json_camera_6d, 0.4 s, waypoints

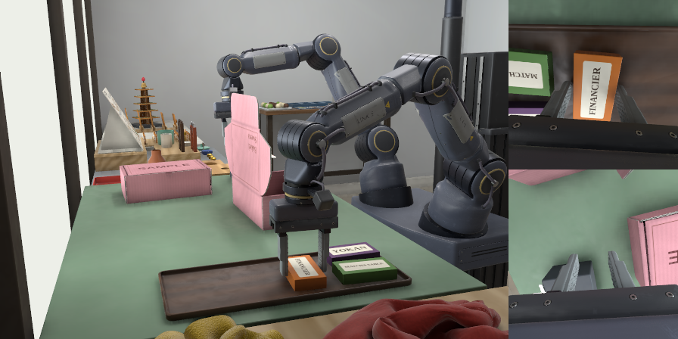R -58 -84 1477, 6 99 13, -98 8 -17, 40. L 87 171 866, 2 98 21, -98 6 -18, 59. Base. Camera 377, -2 -98 -21
{"right": {"position": [-0.058, -0.084, 1.477], "rotation": [0.177, 0.117, -0.977, -0.983, 0.077, -0.169], "gripper": 0.040}, "left": {"position": [0.087, 0.171, 0.866], "rotation": [0.185, 0.200, -0.962, -0.983, 0.058, -0.176], "gripper": 0.059}, "base": [0.000, 0.000, 0.000]}

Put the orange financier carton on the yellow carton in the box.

{"right": {"position": [-0.058, -0.084, 1.477], "rotation": [0.177, 0.117, -0.977, -0.983, 0.076, -0.169], "gripper": 0.040}, "left": {"position": [0.087, 0.170, 0.866], "rotation": [0.185, 0.200, -0.962, -0.983, 0.060, -0.176], "gripper": 0.053}, "base": [0.000, 0.000, 0.000]}
